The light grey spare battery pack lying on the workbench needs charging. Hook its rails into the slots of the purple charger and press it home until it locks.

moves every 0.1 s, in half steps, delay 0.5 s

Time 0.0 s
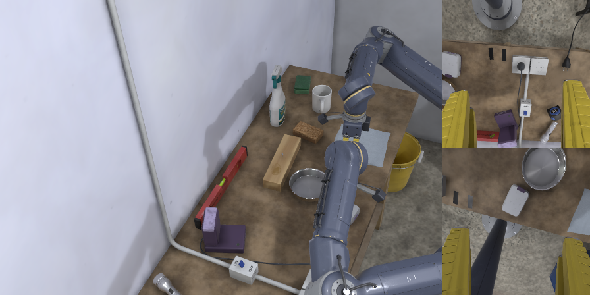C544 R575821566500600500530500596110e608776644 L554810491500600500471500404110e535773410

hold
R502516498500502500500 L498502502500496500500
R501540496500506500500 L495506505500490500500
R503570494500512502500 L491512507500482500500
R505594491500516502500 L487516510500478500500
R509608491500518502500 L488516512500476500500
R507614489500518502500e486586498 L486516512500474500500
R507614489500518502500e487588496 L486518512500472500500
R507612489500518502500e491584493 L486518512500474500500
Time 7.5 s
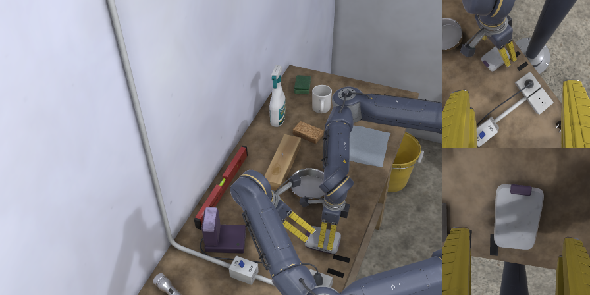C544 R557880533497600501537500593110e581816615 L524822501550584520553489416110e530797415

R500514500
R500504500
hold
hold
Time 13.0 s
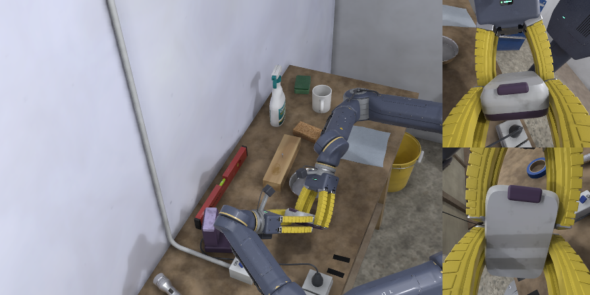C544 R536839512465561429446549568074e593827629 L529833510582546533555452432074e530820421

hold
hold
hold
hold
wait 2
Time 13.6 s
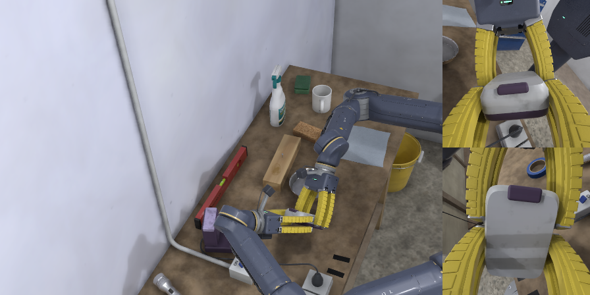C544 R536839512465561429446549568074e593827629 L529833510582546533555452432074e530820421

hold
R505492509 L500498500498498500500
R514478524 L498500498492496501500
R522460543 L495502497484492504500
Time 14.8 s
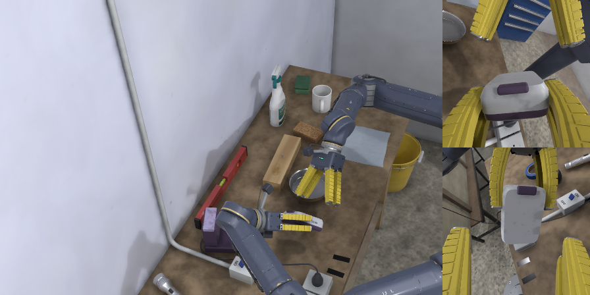C544 R543828525465561429446548569110e600820638 L527835510576557532564443449074e529817420

L466514519473474510500
L465514521473474512500
L463516523475472512500
L461516526477472511500
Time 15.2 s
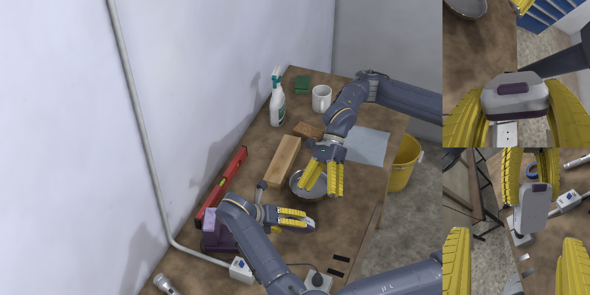C544 R544825528465561429445548568110e603818642 L521838512567568529574439473074e528812422

L459516526477472511500
L459516526477470511500e495494537
L459518528480470513500
L457520528480470513500
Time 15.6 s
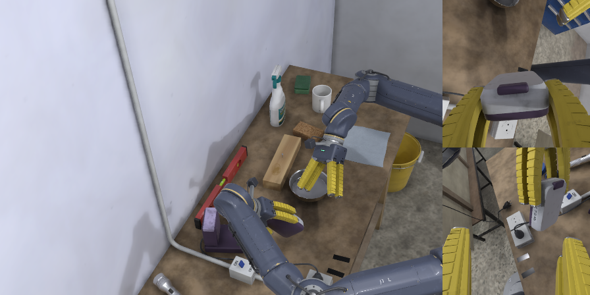C544 R544825528465561429445548568110e603818642 L514841516556579526582442499074e527809427

L457518528482468513500
L458518530482468513500
L457518528484468514500
L460518530484468514500
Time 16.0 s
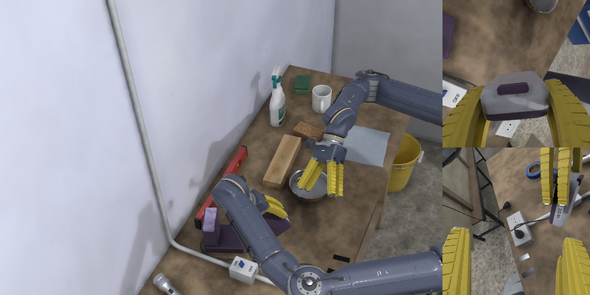C544 R544825528465561429445548568110e603818642 L506845521544587523583451526074e526806435

L461520528486466514500
L461522528486466514500
L463522527488468516500
L465522527488468516500
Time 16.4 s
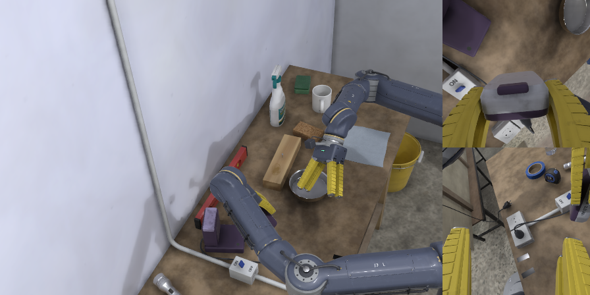C544 R544825528465561429445548568110e603818642 L498849526533592520579462548074e525805443

L467522525490466518500
L469522523492466517500
L473520520492466517500
L476520519494466517500
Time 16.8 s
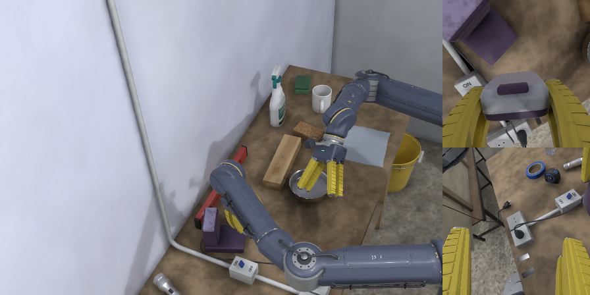C544 R544825528465561429445548568110e603818642 L489854533518597515566477572074e525805451

L478522517494466517500e503520522
L480522513496466517500e504524518
L484522512497466519500
L489518510498470516500
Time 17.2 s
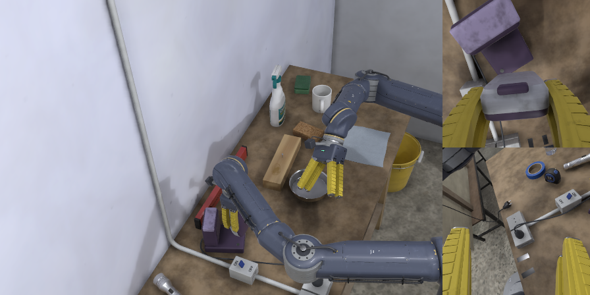C544 R544825528465561429445548568110e603818642 L482859538503599510549489587074e525807458

L495514505498476512500
L498508502499484508500e500500500
L500502502e500494498
L500498500
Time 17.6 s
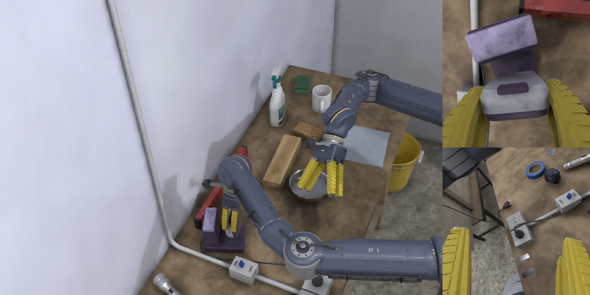C544 R544825528465561429445548568110e603818642 L478863541491599506529497596074e526810463

hold
hold
hold
hold
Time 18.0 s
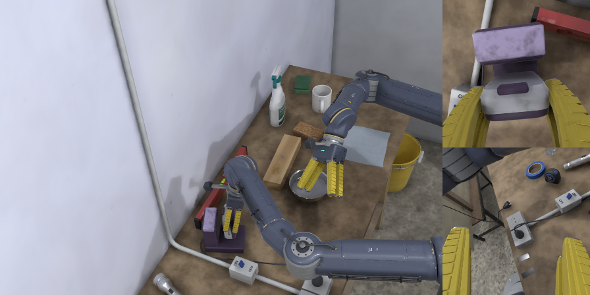C544 R544825528465561429445548568110e603818642 L476867543481598502511500599074e527813465

L500496500
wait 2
L502498500
hold
L498498500
L488500500
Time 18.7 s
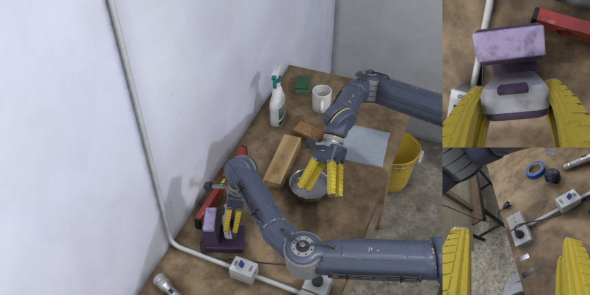C544 R544825528465561429445548568110e603818642 L476867543481598502511500599074e527812464

L480500501
L476504501
L480506503
L486512502
L490514499
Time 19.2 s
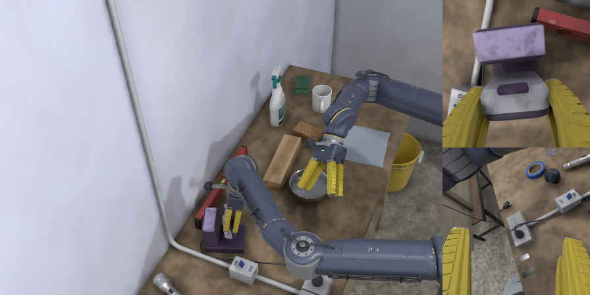C544 R544825528465561429445548568110e603818642 L476867543481598502511500599074e527812464

L496516499
L498516500
L500514502
L500512502
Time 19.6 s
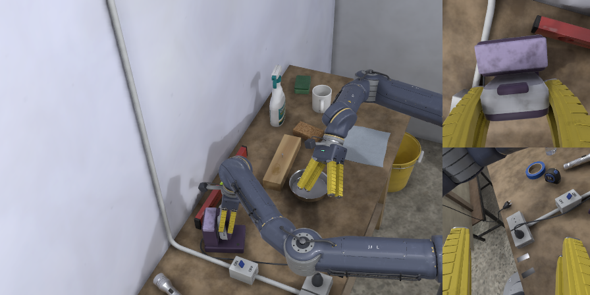C544 R544825528465561429445548568110e603818642 L472868543481598502511500599074e527812467

L500508500
L500508500
L500508500
hold
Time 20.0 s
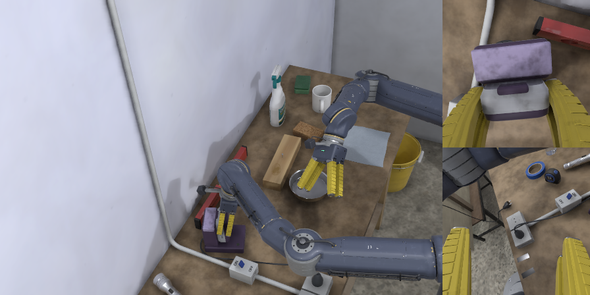C544 R544825528465561429445548568110e603818642 L470872543481598502511500599074e527814468

hold
L500500500
L502494500
L502492500
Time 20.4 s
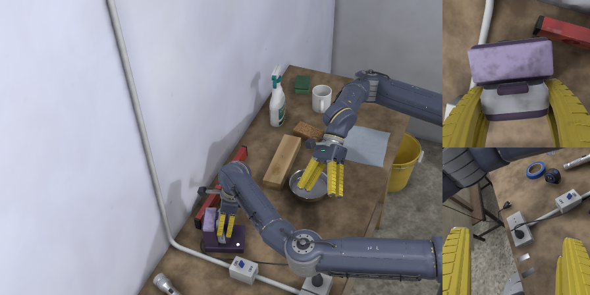C544 R544825528465561429445548568110e603818642 L471873543480598502511500599074e528815468

hold
hold
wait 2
L500494500500500502535
hold
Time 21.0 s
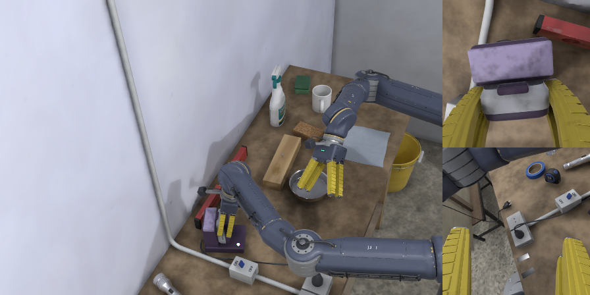C544 R544825528465561429445548568110e603818642 L471873543481598502511500599074e527815468

hold
hold
hold
hold
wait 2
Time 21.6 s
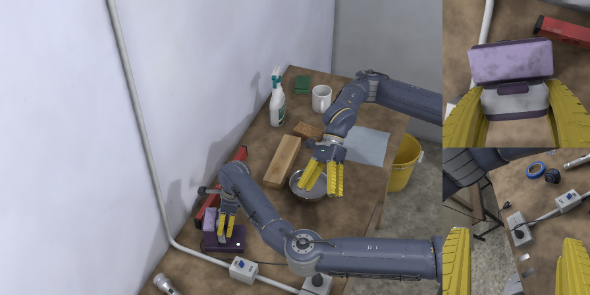C544 R544825528465561429445548568110e603818642 L471873543480598502511500599074e527815468

L500496500
L504470499
L506438499
L508410499
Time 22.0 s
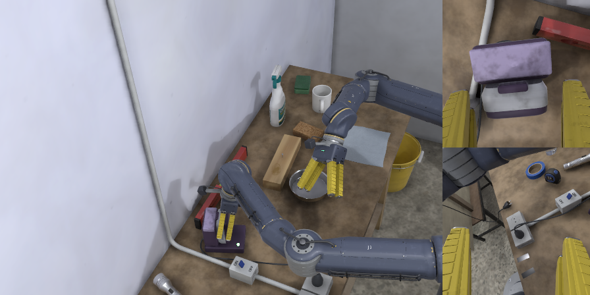C544 R544825528465561429445548568110e603818642 L471872543480598502511500599110e527814468

L512402498500500498500
L512406498
L510422499
L504454499
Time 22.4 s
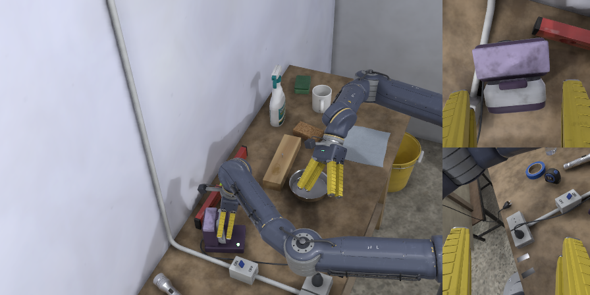C544 R544825528465561429445548568110e603818642 L471868543480598502511500599110e527813468

hold
hold
hold
hold
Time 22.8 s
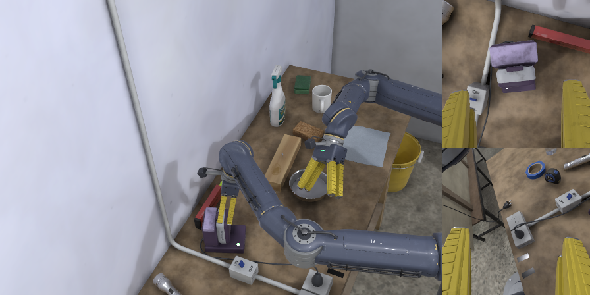C544 R544825528465561429445548568110e603818642 L473848542480598502511500599110e526801466

hold
hold
L500502500
hold
hold
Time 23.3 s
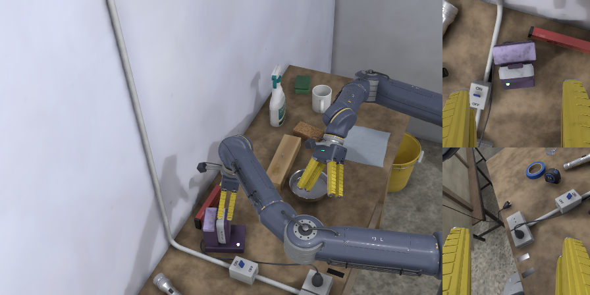C544 R544825528465561429445548568110e603818642 L474845542481598502511500599110e526797466

hold
hold
hold
hold
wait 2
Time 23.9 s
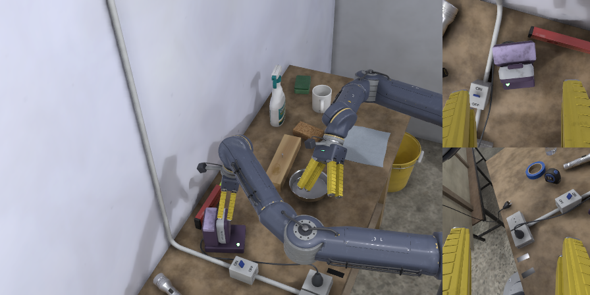C544 R544825528465561429445548568110e603818642 L474845542481598502511500599110e526797466

hold
hold
hold
hold
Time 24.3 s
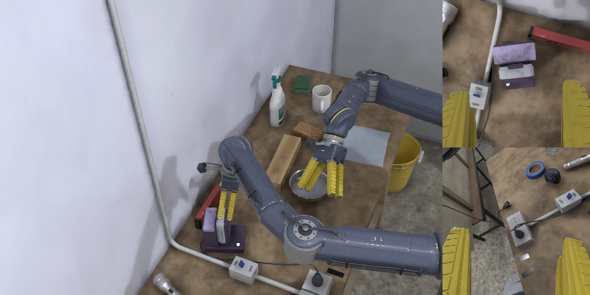C544 R544825528465561429445548568110e603818642 L474845542481598502511500599110e526797466

hold
hold
hold
hold
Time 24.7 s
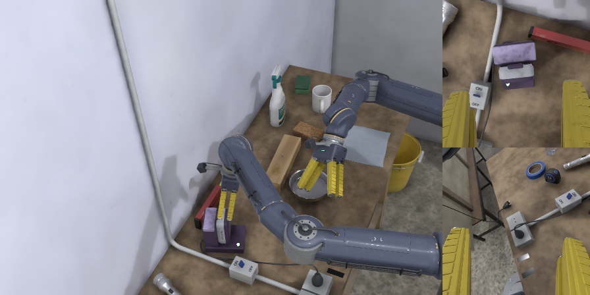C544 R544825528465561429445548568110e603818642 L474845542481598502511500599110e526797466

done
